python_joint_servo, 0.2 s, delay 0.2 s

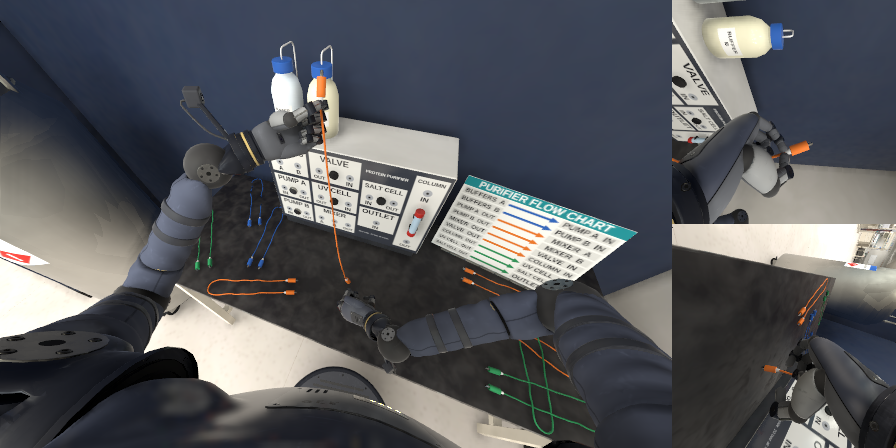R joints 57 24 -126 109 -26 -56 22, 392 -3 75, 84 -5 -54, -10 96 -24, 21, tips 16 22 107, 17 72 107, 6 44 74, -10 40 66, -22 39 60. L joints 25 37 -10 127 78 -36 112, 499 102 597, 5 -87 49, -91 16 38, 0, tips 18 -37 106, 19 -53 108, 6 -45 65, -10 -43 57, -22 -41 52. Torso joints 878. Base. Head 11 52. Camera 124 14 763, 61 12 -78, 19 -98 0
right.servo_j([0.987, 0.426, -2.193, 1.894, -0.461, -0.980, 0.390])
right.gripper.move(0.021)
right.move_thumb(0.016, 0.022, 0.107)
right.move_index(0.017, 0.072, 0.107)
right.move_middle(0.006, 0.044, 0.074)
right.move_ring(-0.010, 0.040, 0.066)
right.move_little(-0.022, 0.039, 0.060)
left.servo_j([0.432, 0.638, -0.179, 2.213, 1.367, -0.625, 1.954])
left.gripper.move(0.000)
left.move_thumb(0.018, -0.037, 0.106)
left.move_index(0.019, -0.053, 0.108)
left.move_middle(0.006, -0.045, 0.065)
left.move_ring(-0.010, -0.043, 0.057)
left.move_little(-0.022, -0.041, 0.052)
torso.move(0.878)
base.move(0.000, 0.000, 0.000)
head.move(0.191, 0.900)

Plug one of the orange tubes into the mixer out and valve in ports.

right.move_thumb(0.016, 0.022, 0.106)
right.move_middle(0.006, 0.044, 0.073)
right.move_little(-0.021, 0.039, 0.059)
left.servo_j([0.423, 0.638, -0.179, 2.211, 1.374, -0.619, 1.941])
left.move_thumb(0.018, -0.042, 0.104)
left.move_index(0.020, -0.048, 0.106)
left.move_middle(0.007, -0.045, 0.065)
left.move_little(-0.021, -0.042, 0.051)
